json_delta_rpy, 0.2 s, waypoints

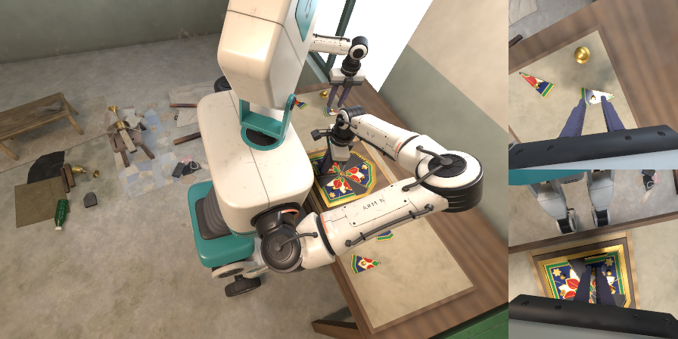R 341 30 69, 0 0 -100, 33 94 0, 11. L 531 320 71, 0 0 -100, 96 -27 0, 36. Base. Camera -64 -324 795, 18 49 -85, 96 -29 3

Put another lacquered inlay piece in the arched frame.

{"right": {"position": {"x": 0.0, "y": 0.0, "z": -8.0}, "rotation": {"roll": 0.1, "pitch": 0.0, "yaw": 0.0}, "grip": 0.00}, "left": {"position": {"x": 0.0, "y": 0.0, "z": -7.0}, "rotation": {"roll": 0.1, "pitch": -0.1, "yaw": -0.1}}}
